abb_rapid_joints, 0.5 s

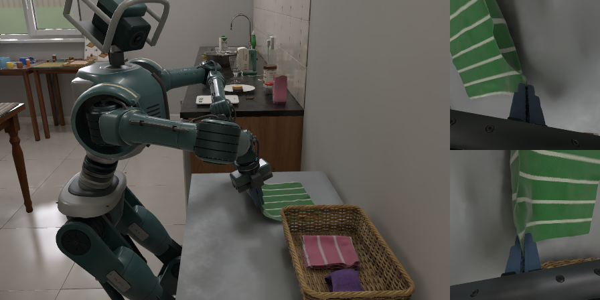R joints 94 36 -113 117 68 -61 -23, 427 -92 825, 26 14 -96, 89 34 29, 2. L joints 91 47 -108 131 62 -67 -25, 377 123 844, 29 -15 -95, -85 42 -32, 2. Torso joints 341. Base. Camera 318 -1151 1395, 1 93 -36, 100 -1 -1
T_ROB_R: MoveAbsJ [93.8,36.1,-112.5,117.0,67.6,-61.0,-23.2], vmax, fine, tool0;
T_ROB_R: g_MoveTo 2.3;
T_ROB_L: MoveAbsJ [90.9,47.1,-108.0,131.3,61.7,-67.3,-25.5], vmax, fine, tool0;
T_ROB_L: g_MoveTo 2.0;
Set_torso [341.3];
Set_base [0.0,0.0,0.0];

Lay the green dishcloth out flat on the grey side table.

T_ROB_R: MoveAbsJ [87.4,34.8,-118.9,128.8,46.0,-67.0,-9.2], vmax, fine, tool0;
T_ROB_R: g_MoveTo 5.6;
T_ROB_L: MoveAbsJ [82.2,35.2,-117.8,137.7,42.1,-81.2,-14.6], vmax, fine, tool0;
T_ROB_L: g_MoveTo 0.0;
Set_torso [339.6];
